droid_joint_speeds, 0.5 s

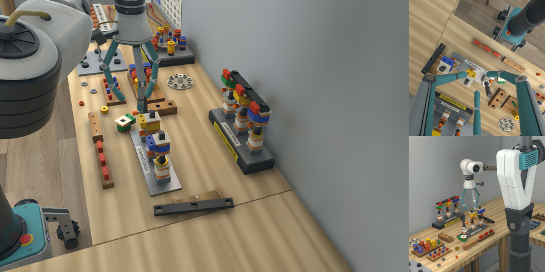R joints 56 52 -68 125 70 -100 -16, 462 -209 189, -2 -4 -100, 10 99 -4, 56, tips 0 -34 199, 30 17 199, -30 18 200. Torso joints 498. Base. Camera 285 -829 630, 39 65 -65, 89 -45 8

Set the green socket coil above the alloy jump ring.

[-0.03, -0.29, -0.06, -0.04, -0.11, -0.06, 0.89, 0.68, 0.000, 0.000, 0.000, 0.000, 0.000, 0.000, 0.000, 0.000, 0.000, -0.001, 0.000, 0.000, 0.000]
